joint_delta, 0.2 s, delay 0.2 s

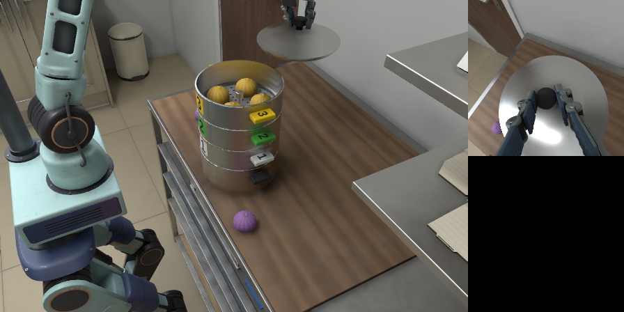R joints -11 17 -26 84 41 63 -69, 626 37 386, 44 40 -81, 68 -73 0, 32. Torso joints 346. Base. Camera 71 -755 789, 32 68 -67, 90 -43 -1

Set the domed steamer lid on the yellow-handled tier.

R499353487623434518497468 B500500500
